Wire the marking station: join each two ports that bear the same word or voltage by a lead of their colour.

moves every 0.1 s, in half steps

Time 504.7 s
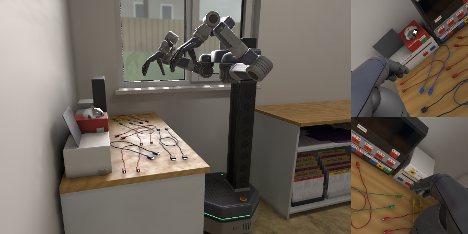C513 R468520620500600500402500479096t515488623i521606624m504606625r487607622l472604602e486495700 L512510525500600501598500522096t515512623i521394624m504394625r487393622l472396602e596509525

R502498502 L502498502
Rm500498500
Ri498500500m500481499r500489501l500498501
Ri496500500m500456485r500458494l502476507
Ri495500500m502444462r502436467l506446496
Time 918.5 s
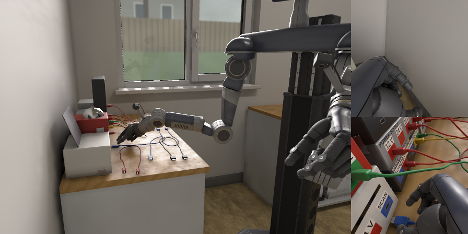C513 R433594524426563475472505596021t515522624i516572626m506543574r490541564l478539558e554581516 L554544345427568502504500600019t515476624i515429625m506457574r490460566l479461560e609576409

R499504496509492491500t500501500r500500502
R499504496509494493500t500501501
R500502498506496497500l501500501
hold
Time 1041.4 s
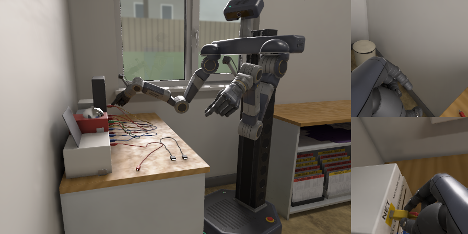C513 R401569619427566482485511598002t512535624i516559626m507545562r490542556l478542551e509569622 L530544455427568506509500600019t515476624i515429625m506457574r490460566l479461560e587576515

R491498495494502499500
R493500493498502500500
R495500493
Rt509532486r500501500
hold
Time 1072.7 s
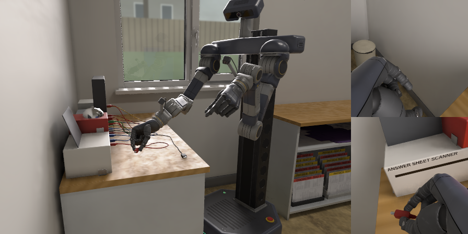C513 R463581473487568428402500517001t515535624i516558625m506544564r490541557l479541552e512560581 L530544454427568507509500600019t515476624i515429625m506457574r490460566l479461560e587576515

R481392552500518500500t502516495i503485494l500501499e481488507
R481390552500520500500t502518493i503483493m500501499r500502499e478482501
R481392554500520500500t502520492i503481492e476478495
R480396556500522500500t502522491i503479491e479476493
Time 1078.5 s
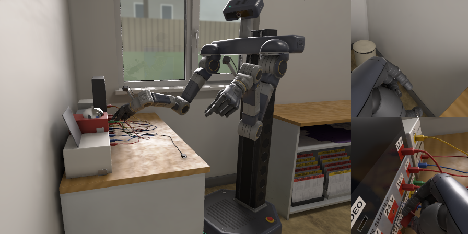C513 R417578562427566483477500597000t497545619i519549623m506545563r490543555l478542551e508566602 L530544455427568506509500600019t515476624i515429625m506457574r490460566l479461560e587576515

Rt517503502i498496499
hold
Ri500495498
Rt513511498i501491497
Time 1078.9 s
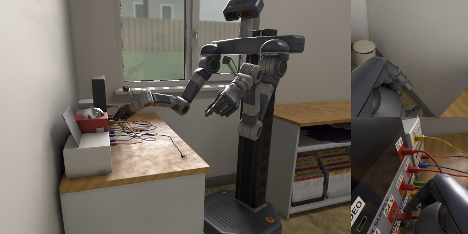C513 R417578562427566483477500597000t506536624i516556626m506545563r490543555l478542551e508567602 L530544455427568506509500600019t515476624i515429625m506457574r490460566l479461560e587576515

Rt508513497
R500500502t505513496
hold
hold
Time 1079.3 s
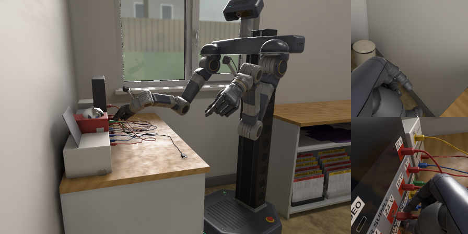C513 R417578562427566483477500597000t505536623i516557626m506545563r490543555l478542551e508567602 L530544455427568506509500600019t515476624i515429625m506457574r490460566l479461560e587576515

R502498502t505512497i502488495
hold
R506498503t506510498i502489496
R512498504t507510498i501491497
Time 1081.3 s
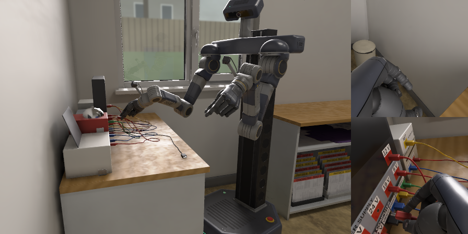C513 R430572564429568481474500597001t508534625i516557626m507544565r490542558l478541553e514571605 L530544455427568506509500600019t515476624i515429625m506457574r490460566l479461560e587576515

R583460499501490494500t504510497i501491497
R584472473503488494500t504512497i502490497m500500499r500500499e512508498
R580488448503488494500t504513496i502489496l500501499e504500484
R575496436503486494500t503514496i502487495m500501498r500501498
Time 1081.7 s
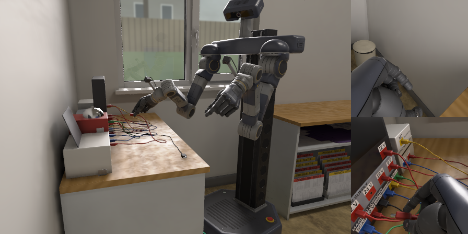C513 R448568557434571475465500594000t507535624i517556626m507544565r490542557l478541552e517573604 L530544455427568506509500600019t515476624i515429625m506457574r490460566l479461560e587576515

R574500431503486494500t503515496i502486495l500501499
R565508426503486494500t506510498i501491497
R551518420501488494500t508507499i501494498
R536528416501488494500i500495498m500499501r500499501l501499501
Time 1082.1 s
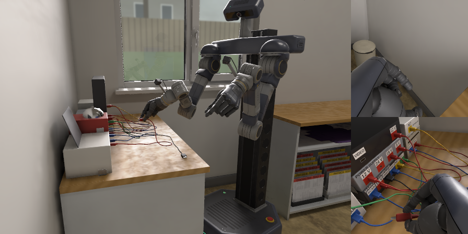C513 R461571539440574470456500590000t505535624i517556626m507545563r490543556l478542551e518571597 L530544455427568506509500600019t515476624i515429625m506457574r490460566l479461560e587576515

R526536413503488496500m500499502
R520538410503488496500t506510498i501492497e492476453
R518538412503488494500t504511497i501490497m500501500
R516540413501490494500t504512496i502489496m500501499r500501499l500501499
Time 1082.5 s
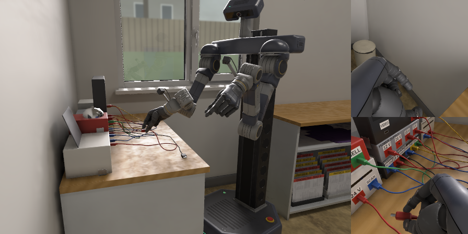C513 R465580519445577468449500586000t507535624i517557626m507545565r490542557l479541552e518567586 L530544454427568506509500600019t515476624i515429625m506457574r490460566l479461560e587576515

R510542415501490494500t504514496i502487496m500501498
R495548421501492494500t504514496i502486495
R479554429499496494500t504514496
R475554448499498496500r500500499
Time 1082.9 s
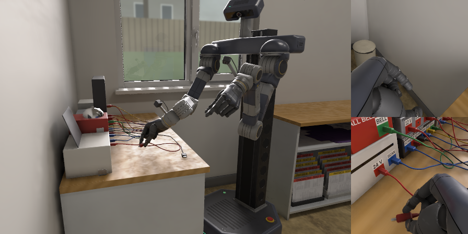C513 R463591502449579466446501584000t504537623i517555626m507545563r490543557l478542551e519559573 L530544454427568506509500600019t515476624i515429625m506457574r490460566l479461560e587576515

R480548469
R488536486
R494522497
R498510502t507511498i501490496
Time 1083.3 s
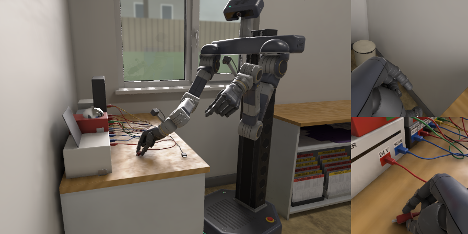C513 R461598499450579466445502584000t503538623i517555626m507545563r490543556l478542551e520556569 L530544455427568506509500600019t515476624i515429625m506457574r490460566l479461560e587576515

R499504504500500498500t508509498i501491496
Rt507510498i501489496
Rt507512497i501488495
Rt505509498i501490497
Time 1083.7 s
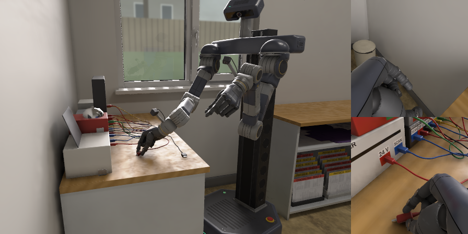C513 R461598499450580466445502584000t504538623i517555625m507545563r490543556l478542551e520556569 L530544454427568507509500600019t515476624i515429625m506457574r490460566l479461560e587576515

Rt501503500i500497499
Rt500499500i500501500
Rt500497500i500502500
Rt500496500i500503499
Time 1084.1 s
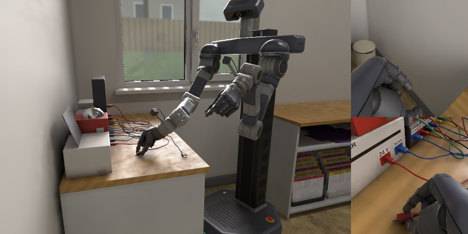C513 R461598499450580466445502584000t503537623i517558626m507545563r490543556l478542551e520556569 L530544455427568507509500600019t515476624i515429625m506457574r490460566l479461560e587576515

Rt500494500i500503499
Rt506485501i499511499m500499505r500500503l501498502
Rt510484502i498512500m500500506r500499504l501497503
Rt512485501i498508500m500500506r500498507l500498505
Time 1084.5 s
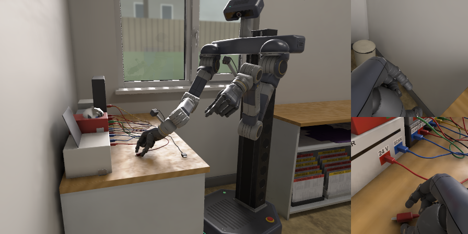C513 R461598499450580466445502584019t511524624i516569625m507545568r490542559l479539554e520556569 L530544454427568507509500600019t515476624i515429625m506457574r490460566l479461560e587576515

Rt509493501i499502500m500500506r500499504
Rt502501500m500499505r499501503l500500503
Rt499504500r500500502
R500496502498496502500r500500502l501500502
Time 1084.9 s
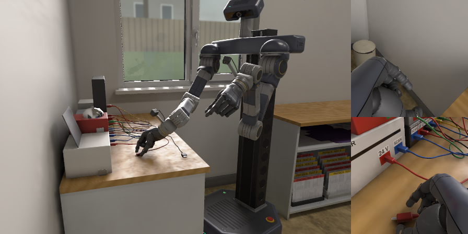C513 R461598499450580466445502584020t515522624i516570625m507544573r490541564l478539557e520556569 L530544454427568506509500600019t515476624i515429625m506457574r490460566l479461560e587576515

R501488506495484505500t499503500
R505480511493470509500r500500502l500500502
R515478512490458513500r500499501
R523480509488454515500r500499501l500500501
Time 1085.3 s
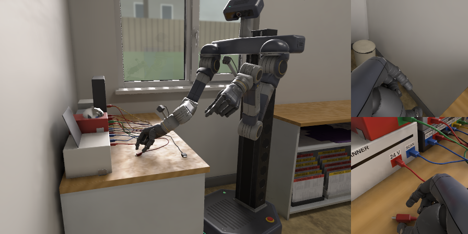C513 R463594500455574449426502567017t515524624i516570625m507544574r490541565l478539559e519565581 L530544455427568507509500600019t515476624i515429625m506457574r490460566l479461560e587576515

R520486505488462513500e502538571
R512488504493474509500
R506492503495488505500
hold
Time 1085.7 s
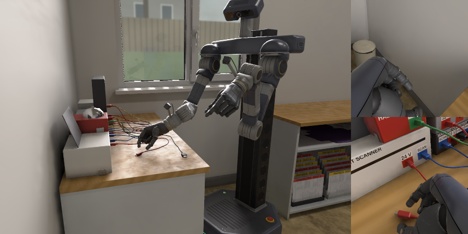C513 R466592500460568439416500554017t515524624i516570625m507544574r490540566l479539559e520571592 L530544455427568507509500600019t515476624i515429625m506457574r490460566l479461560e587576515

hold
R500500502500500500500
Rt500503500i499497500
R492506503t500504500i499496500
R485516504
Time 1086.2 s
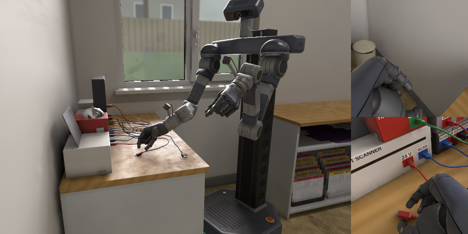C513 R464593500460568439416500554013t515527624i515567625m507544574r490540566l479539559e520571592 L530544455427568506509500600019t515476624i515429625m506457574r490460566l479461560e587576515

R483522504500498500500t500504500i500496500
R486524502i500496500
R492522501t500503500i500496500
R498518502t500503500i501495500
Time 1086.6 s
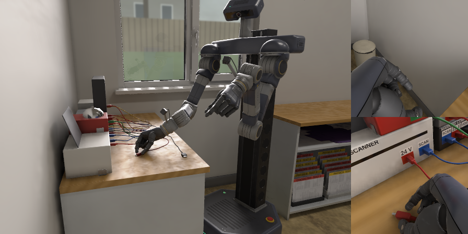C513 R462599500461568438416500554008t515531624i515563625m507544574r490540566l479539559e520571593 L530544455427568506509500600019t515476624i515429625m506457574r490460566l479461560e587576515

R502510502t500503500i501495500
Rt500503500i501495500
Rt499503500i500495500
R500500502t500502500i500499500
Rt500506498i501493498
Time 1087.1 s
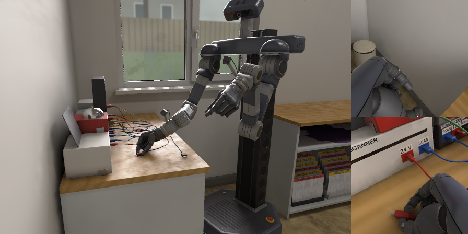C513 R462599500461568438416500554004t516533625i516558626m507544574r490540566l479539559e520571593 L530544455427568506509500600019t515476624i515429625m506457574r490460566l479461560e587576515

Rt501514495i503487494m500500497r500500497l501500497
Rt501517494i503484493
Rt500510497i501491497m500500497r500500497
Rt500507498i500493498m500500497r500500497l501501497
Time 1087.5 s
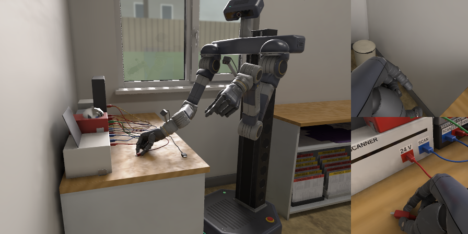C513 R462599500461568438416500554001t516534624i517557625m507544571r490540563l479539557e520571593 L530544454427568507509500600019t515476624i515429625m506457574r490460566l479461560e587576515

Rm500500497
Rm500500497r500500497
Rm500500497r500500497l500500498
hold
Rm500500497r500501497l500500498
hold
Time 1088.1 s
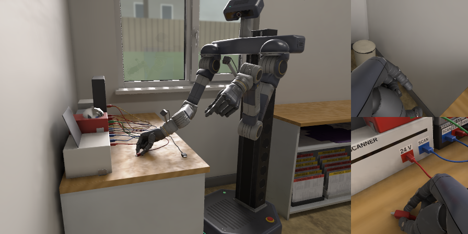C513 R462599500461568438416500554002t516534624i516558625m507544565r490541558l479540552e520571593 L530544455427568506509500600019t515476624i515429625m506457574r490460566l479461560e587576515

R502498502m500500497l500501499
R502488502
R499476506500500502500m500501498r499501499l500501499
R496456514
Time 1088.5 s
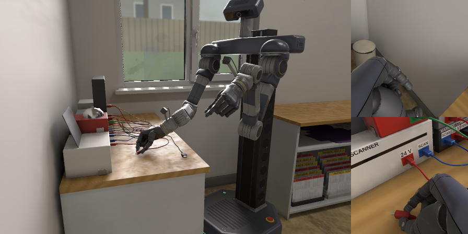C513 R461596501461568439416499554002t516534624i516558625m507545563r490542557l479541551e520571593 L530544454427568507509500600019t515476624i515429625m506457574r490460566l479461560e587576515

R493440521
R487428539500504500500
R483420552500508500500
R480422562500510500500t500508498i501491497r500501499l500501500e487500518
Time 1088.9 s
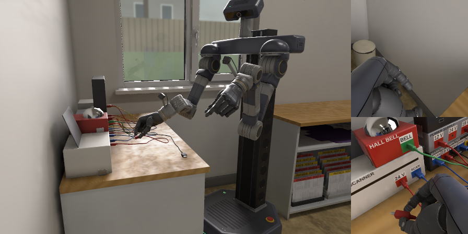C513 R458580510458568440418500557003t516534624i516558625m507545562r490542556l478541551e519572596 L530544455427568507509500600019t515476624i515429625m506457574r490460566l479461560e587576515

R479428568500512500500t500510497i502489496e487498518
R477440578500518500500t500512496i502487495e494502517
R478452586500524500500t501514495i502486494e498504516
R476456588500526502500t502516494i503484493e496502516
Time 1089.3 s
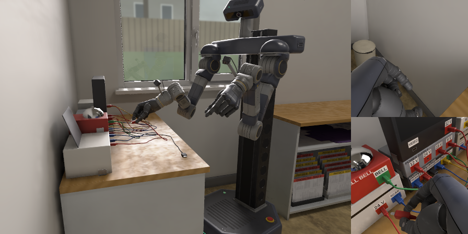C513 R453568527450568447427500568002t515534624i516557625m507545562r490543556l478542551e518572601 L530544455427568507509500600019t515476624i515429625m506457574r490460566l479461560e587576515

R474458587500528502500t502518494i503483493
R472472589500528500500
R468486590500530500500
R465496592500532500500t502512496i502489496
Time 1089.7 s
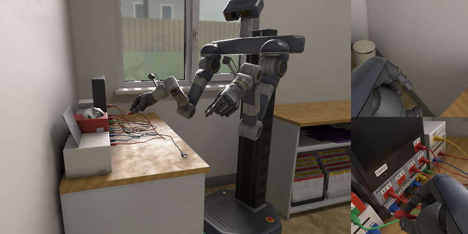C513 R445563547440568459443500582002t515535624i516557625m507545562r490543556l478542551e518573604 L530544455427568506509500600019t515476624i515429625m506457574r490460566l479461560e587576515

R461500592500534500500t501507498i501493498
R451506580500534500500
R441516563500532500500t501507498e477488505
R428530541500530502500
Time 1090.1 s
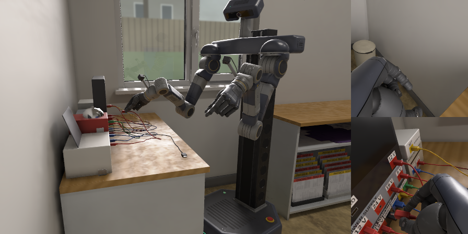C513 R433566564431568474465500594002t515534624i516558625m507545562r490543556l478542551e516572606 L530544455427568506509500600019t515476624i515429625m506457574r490460566l479461560e587576515

R425542518500526502500
R439548500500518500500t501508498i501491497
R461546493498510500500t501510497i502489496
R479534491498506500500t501512496i502487495
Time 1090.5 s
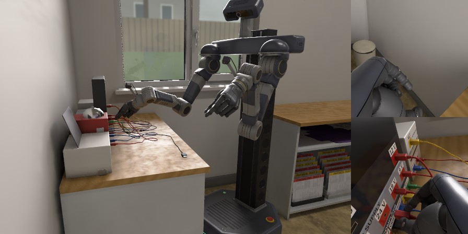C513 R421576564429568483477500597002t515534624i516557625m507545562r490543556l478542551e511569603 L530544455427568506509500600019t515476624i515429625m506457574r490460566l479461560e587576515

R491520495496504499500t502514495i503486494
R498508500t502512496i502488496
Rt501507498i501494498
hold
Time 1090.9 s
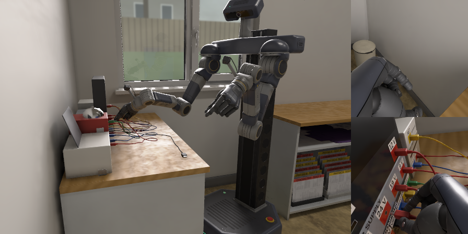C513 R420578564429568483478502598002t515534624i516557625m507545562r490543556l478542551e510568602 L530544455427568506509500600019t515476624i515429625m506457574r490460566l479461560e587576515

hold
Ri501492497
hold
R502498498
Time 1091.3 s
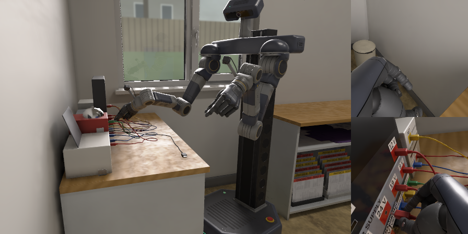C513 R420578564429568483478502598003t515534624i516557625m507545562r490543556l478542551e510568602 L530544455427568506509500600019t515476624i515429625m506457574r490460566l479461560e587576515

hold
hold
hold
R498496500503502496500
R496494499505502493500
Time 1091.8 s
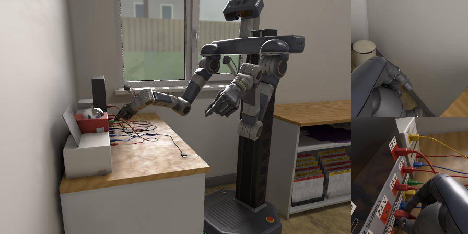C513 R420577563429569484479501598003t515534624i516557625m507545562r490543556l478542551e510567601 L530544455427568506509500600019t515476624i515429625m506457574r490460566l479461560e587576515

R498494500505504491500
R498496500503504492500
R498496498
R496496497500502498500
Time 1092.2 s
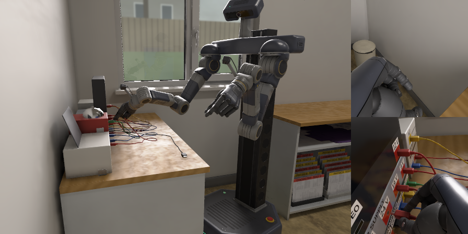C513 R419577563433573487481500598003t515534624i516557625m507545562r490543556l478542551e507565599 L530544455427568506509500600019t515476624i515429625m506457574r490460566l479461560e587576515

R494500499
R492500499
R492500499498502500500
R494498497494504499500
